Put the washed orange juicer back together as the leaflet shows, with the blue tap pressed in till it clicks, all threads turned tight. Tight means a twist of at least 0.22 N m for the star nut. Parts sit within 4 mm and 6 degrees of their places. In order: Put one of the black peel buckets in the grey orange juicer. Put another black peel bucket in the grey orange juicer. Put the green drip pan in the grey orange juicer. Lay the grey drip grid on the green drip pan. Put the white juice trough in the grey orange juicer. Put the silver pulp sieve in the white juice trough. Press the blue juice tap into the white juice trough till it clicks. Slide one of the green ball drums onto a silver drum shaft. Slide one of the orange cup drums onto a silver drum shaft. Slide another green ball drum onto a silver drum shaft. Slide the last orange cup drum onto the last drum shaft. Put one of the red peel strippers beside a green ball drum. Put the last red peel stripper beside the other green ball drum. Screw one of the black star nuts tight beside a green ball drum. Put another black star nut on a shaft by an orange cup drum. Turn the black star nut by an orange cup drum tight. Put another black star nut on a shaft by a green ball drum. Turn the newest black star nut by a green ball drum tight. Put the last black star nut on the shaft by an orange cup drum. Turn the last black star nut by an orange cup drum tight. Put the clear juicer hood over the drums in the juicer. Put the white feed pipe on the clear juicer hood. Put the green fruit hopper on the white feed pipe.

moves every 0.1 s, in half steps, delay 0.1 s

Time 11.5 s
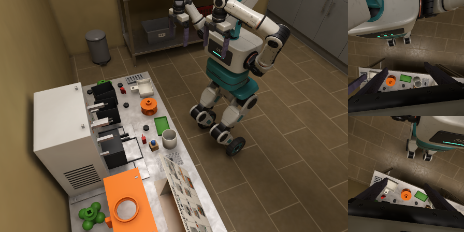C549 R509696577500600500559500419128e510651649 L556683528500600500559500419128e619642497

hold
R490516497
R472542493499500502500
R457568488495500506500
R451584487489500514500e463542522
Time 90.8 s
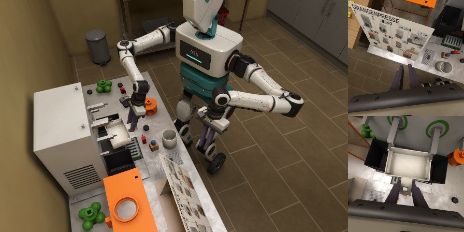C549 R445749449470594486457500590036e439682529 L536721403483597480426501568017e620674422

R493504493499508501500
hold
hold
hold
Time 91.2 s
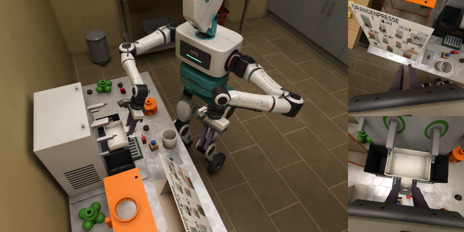C549 R444750447468594487463500593036e441683526 L536721403483597481426501568017e620674422

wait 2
R485498495497500500500
R471498489496500498500
R465500486493500498500
R467502485493500498500
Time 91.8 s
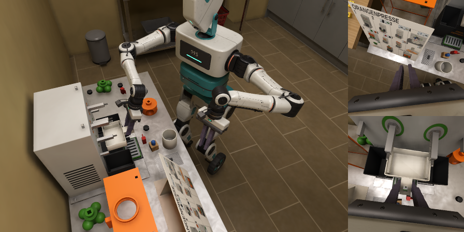C549 R439750445470594486463502593036e440683528 L536721403483597480426501568017e620674422

R475508488493500498500
R482514492493500498500
R490520495
R497522500
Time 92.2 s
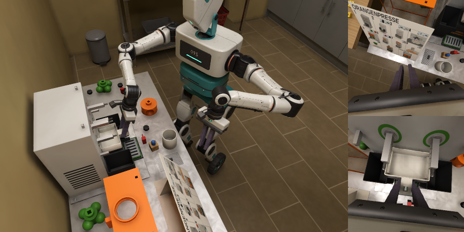C549 R435752443471594481463507593036e439685529 L536721403483597481426501568017e620674422

R496518504
R495512510501500501500
R497508506506500503500
R499510501511500503500
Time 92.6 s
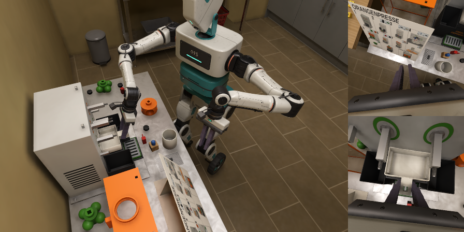C549 R434756443471594481463507593036e439687530 L536721403483597481426501568017e620674422

R500510500510500505500
R500506497506500503500
hold
hold
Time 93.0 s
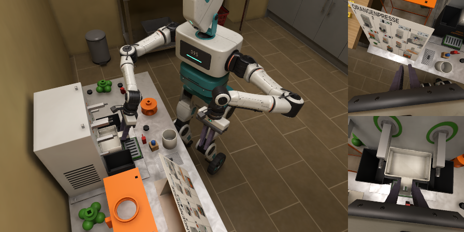C549 R434757443468594487463500593036e442687525 L536721403483597480426501568017e620674422

hold
R500502500500500500515
hold
hold
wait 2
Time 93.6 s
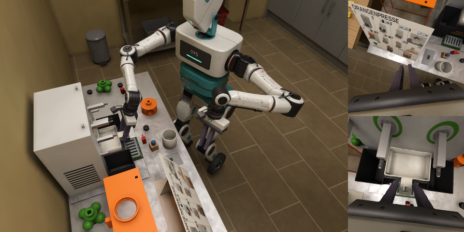C549 R434758443468594487463500593051e442687525 L536721403483597481426501568017e620674422

hold
R503484500
R508458503
R521444505499492501500
R537452504496480501500
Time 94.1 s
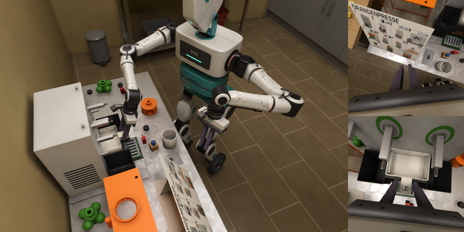C549 R436752443468594487463501593051e441683526 L536721403483597481426501568017e620674422

R552470501494466503496
R574488494490452504500
R587504488488446505500
R590522485488442505500
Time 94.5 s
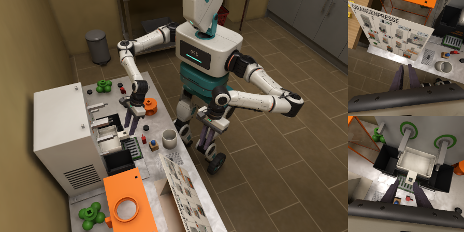C549 R449746443471592472437505578047e438682531 L536721403483597481426501568017e620674422

R588536481490442504500
R584544479490442504500
R580548478488442505500e501524501
R577554478487442504500
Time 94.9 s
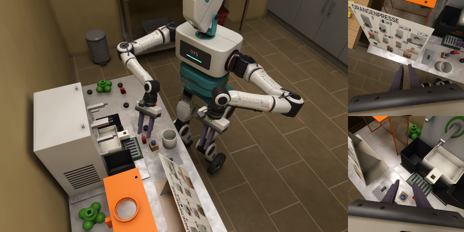C549 R466753439482588456412506548047e437687532 L536721403483597481426501568017e620674422

R574556477487442504500
R573560479487442504500
R567560479488444505500
R559558481490448504500
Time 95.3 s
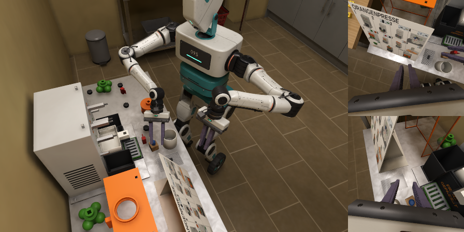C549 R485767434504583444400504500047e439696531 L536721403483597480426501568017e620674422

R546550485491456502500
R536542489491466502500
R526532493494474503500e510508490
R514520495496484501500e506500492
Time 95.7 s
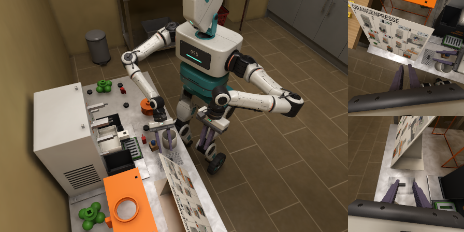C549 R494778431519579442405501469047e442700529 L536721403483597480426501568017e620674422

R506510497497492500500
hold
R500500500
hold
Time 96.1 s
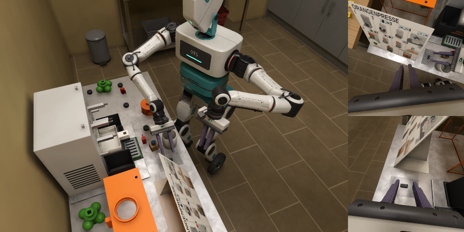C549 R496780430522578442407500464047e442700528 L536721403483597480426501568017e620674422

R500500500
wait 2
R506522495
R510544490
R512552489501498501500
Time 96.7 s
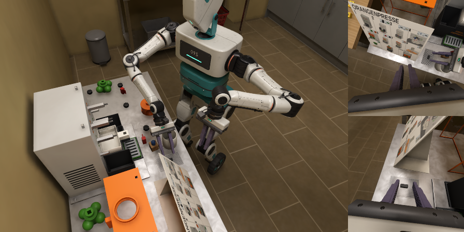C549 R496783430522579442407500464047e443701528 L536721403483597480426501568017e620674422

R508548488
R506542489500500500500
R505534493
R502518496
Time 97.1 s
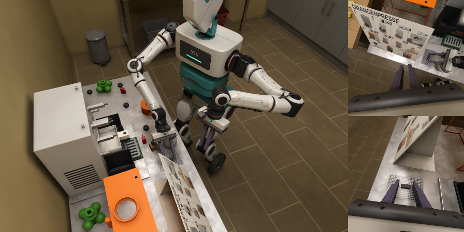C549 R498794427523579443407500463047e449709525 L536721403483597480426501568017e620674422

hold
hold
R500500500500500500460
R500500500500500500460
R500500500500500500460
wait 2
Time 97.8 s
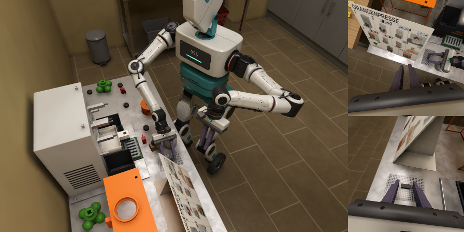C549 R498794427523579443407500463033e450709525 L536721403483597480426501568017e620674422

R500500500500500500467
hold
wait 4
R494470500500508500500
R486440499500516500500
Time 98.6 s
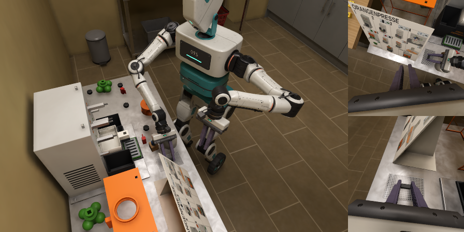C549 R498792427521579442406500465033e449709525 L536721403483597481426501568017e620674422

R472416496500532500500e479466506
R458402496500546500500
R443392498500556500500
R433390502500562500500
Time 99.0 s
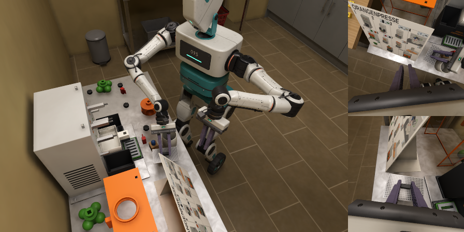C549 R489771426502579438400500497033e444702527 L536721403483597481426501568017e620674422

R423394508500562500500e490456495
R415402514500562500500e490450495
R402414520500562500500
R391428527501562501500
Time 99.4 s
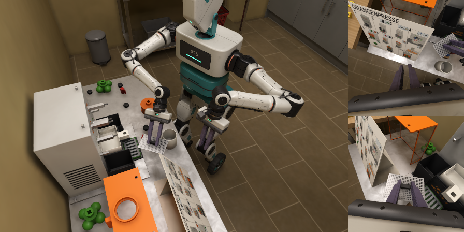C549 R470750429474579444409500542033e442692527 L536721403483597481426501568017e620674422

R383448532501562501500
R377468535500562500500
R381488534500558500500
R391500530500552500500
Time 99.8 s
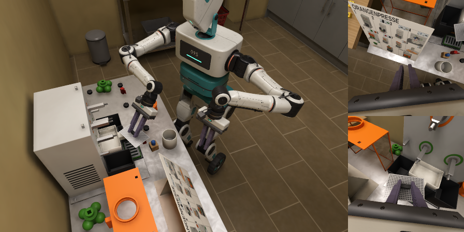C549 R447742436454579459434501575033e440689528 L536721403483597480426501568017e620674422

R410508523501542501500
R430510516501534501500
R454506507499522501500
R473502500499514501500
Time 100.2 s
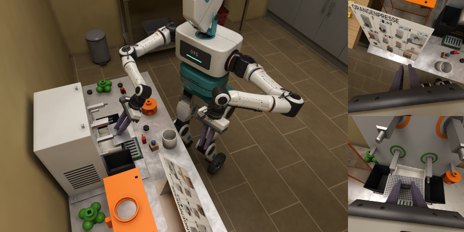C549 R428743440444579475460500592033e441689527 L536721403483597480426501568017e620674422

R487500498
R497500500
R500500500
hold
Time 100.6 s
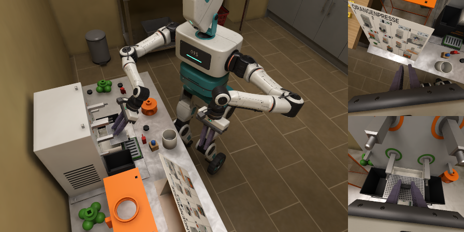C549 R427744440443579477463500593033e441689527 L536721403483597480426501568017e620674422

hold
R483498494500500497500
R467498487499500493500
R461500484496500490500
R465506486496498490500
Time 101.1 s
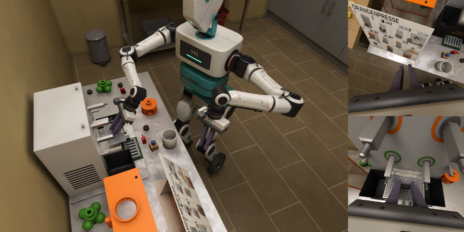C549 R422744438446581477463502593033e441689527 L536721403483597480426501568017e620674422

R472512488495498491500
R481518491496500493500
R492522497
R499520499
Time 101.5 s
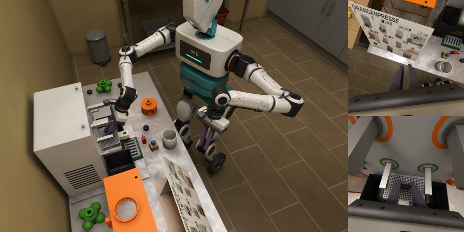C549 R416747436451583474463507593033e441691528 L536721403483597480426501568017e620674422

R494512503
R490506504501500501500
R493512504502500509500
R500518500505500517500
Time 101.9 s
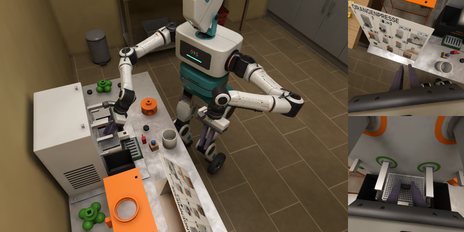C549 R415749436450583475463506593033e441692528 L536721403483597480426501568017e620674422

R503518497504498516500
R506512497501500507500
R504506499
R504504499500500500500
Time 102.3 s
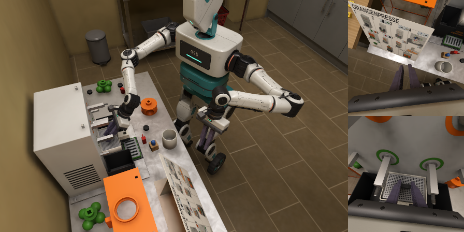C549 R416752436442578477463500593033e443693526 L536721403483597480426501568017e620674422

hold
hold
R500500500
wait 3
R500500500500500500513
hold
hold
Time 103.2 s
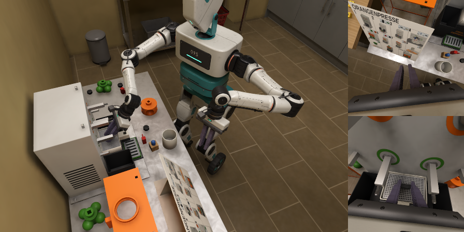C549 R416752436443579477462500593039e443693526 L536721403483597481426501568017e620674422

hold
R504490502 L493504507500502500535
R514466506 L472514523499504501500
R529454514501498499500 L452528542497506503500
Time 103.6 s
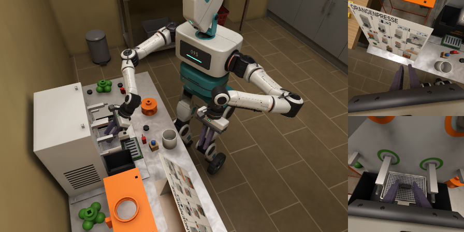C549 R417751436443578477462500593046e443693526 L534722404483597481427501568019e620674422

R551466526507492496500 L434540555496510504500
R571482541513486493518 L424548562497512506500
R585494563516480491500 L418552568497512506500
R586502587517476489500 L417556569497512506500e420510484
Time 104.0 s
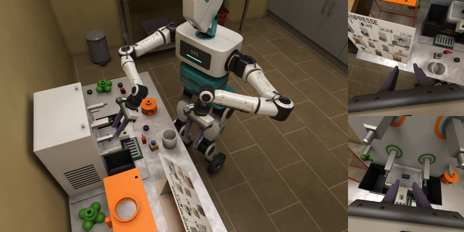C549 R432744445448582477453495588047e438689531 L517733418478595479433501574052e605676417

R568506609519476488500 L418558570497514506500e418512488
R542510622520476487500 L418560568495514507500
R515512628523474487500 L418562568497514508500
R492514630523474487500 L418562568498514507500
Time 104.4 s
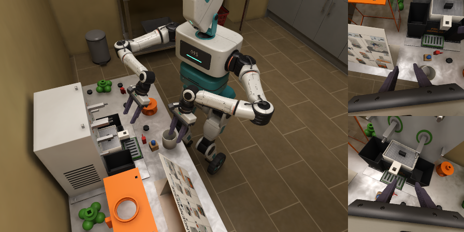C549 R442745471460589480436488576064e429689548 L499746434472594479441500581052e586681416

R477516628523476487500 L421566565497512506500
R464518626520476487500 L424566562495512507500
R453518623520474487500 L430562554495512507500e428534520
R446518618522474488500 L442556546497510506500e438528522
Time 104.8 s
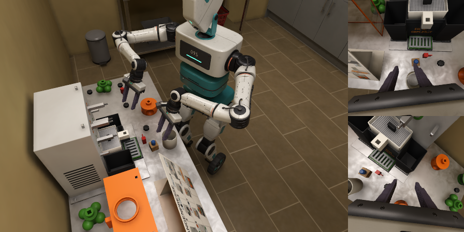C549 R434749498471595487422484560064e424688576 L482760447466592480449500586052e567689419

R440518615522476488500 L455548534498508504500
R436518614522476488500 L468540521498506504500
R432516609520474487500 L480526513500504503500
R429516606519474488500e525484577 L488514508
